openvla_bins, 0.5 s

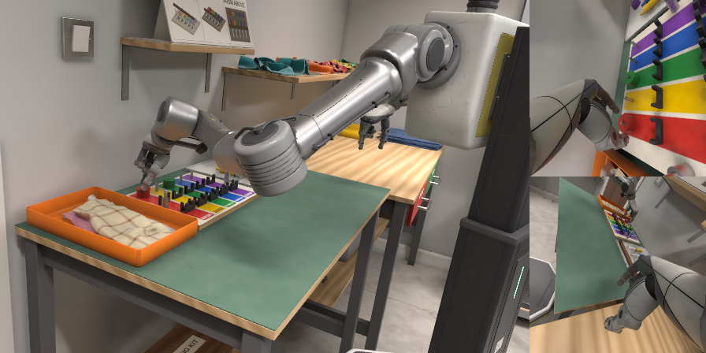R 366 -106 1518, -11 95 29, -91 2 -41, 47, tips 12 8 134, 16 94 136, 7 47 81, -11 43 71. L -306 17 1134, -46 87 16, 26 31 -91, 28, tips 14 -20 134, 16 -82 136, 7 -47 80, -11 -43 71. Base. Camera 434, 11 -95 -29

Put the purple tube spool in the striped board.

128 128 128 128 128 128 115 128 128 128 128 128 128 128 128 128 128 128 128 140 97 145 128 128 128 70 128 128 128 128 128 128 128 128 128 128 128 128 128 128 128
